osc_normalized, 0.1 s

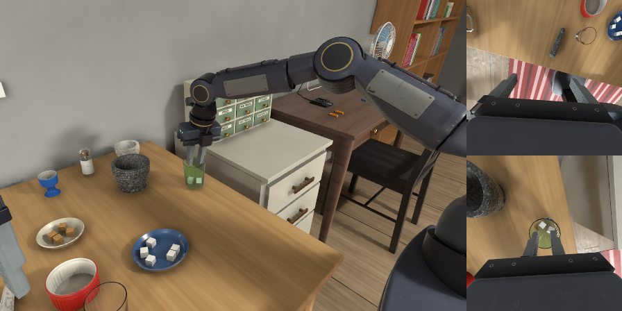R 730 -200 94, 20 0 -98, -37 -92 -8, 24. L 461 399 320, 0 0 -100, 0 -100 0, 110. Base. Camera 232 383 529, 47 -74 -48, -83 -55 4

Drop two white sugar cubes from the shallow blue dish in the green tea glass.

[-0.005, -0.001, 0.037, 0.000, 0.000, 0.000, 0.45, 0.000, 0.000, 0.000, 0.000, 0.000, 0.000, -1.00, 0.000, 0.000, 0.000]
